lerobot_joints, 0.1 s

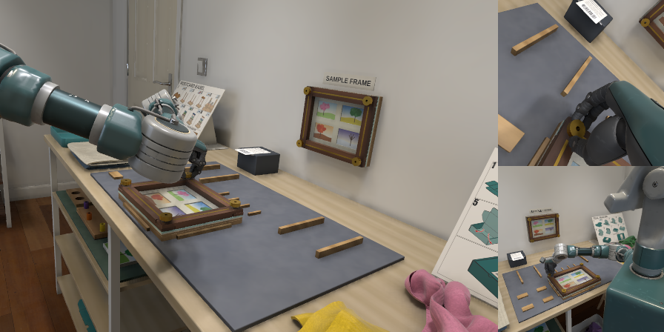R joints 57 52 -62 104 38 -79 66, 596 -233 863, 1 1 -100, 95 -32 1, 15, tips 14 32 123, 23 64 125, 5 61 123, -10 43 56, -22 42 51. Torso joints 642. Base. Camera -231 -837 1188, 86 43 -27, 47 -88 10
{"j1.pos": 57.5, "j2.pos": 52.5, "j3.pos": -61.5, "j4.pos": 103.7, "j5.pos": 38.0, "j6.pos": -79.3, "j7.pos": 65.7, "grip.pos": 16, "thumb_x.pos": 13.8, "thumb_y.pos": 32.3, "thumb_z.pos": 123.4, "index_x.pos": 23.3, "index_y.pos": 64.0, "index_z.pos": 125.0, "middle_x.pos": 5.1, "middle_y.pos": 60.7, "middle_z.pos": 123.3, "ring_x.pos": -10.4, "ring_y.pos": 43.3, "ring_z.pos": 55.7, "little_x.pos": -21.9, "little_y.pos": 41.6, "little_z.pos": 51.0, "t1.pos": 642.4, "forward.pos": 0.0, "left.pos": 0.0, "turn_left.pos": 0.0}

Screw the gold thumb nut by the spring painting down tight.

{"j1.pos": 57.8, "j2.pos": 49.2, "j3.pos": -61.4, "j4.pos": 102.7, "j5.pos": 34.5, "j6.pos": -87.0, "j7.pos": 74.6, "grip.pos": 0, "thumb_x.pos": 21.9, "thumb_y.pos": 61.3, "thumb_z.pos": 111.4, "index_x.pos": 20.6, "index_y.pos": 47.1, "index_z.pos": 119.1, "middle_x.pos": 5.7, "middle_y.pos": 49.8, "middle_z.pos": 118.4, "ring_x.pos": -10.7, "ring_y.pos": 43.7, "ring_z.pos": 55.4, "little_x.pos": -21.3, "little_y.pos": 40.9, "little_z.pos": 51.7, "t1.pos": 642.8, "forward.pos": -0.1, "left.pos": 0.0, "turn_left.pos": 0.0}
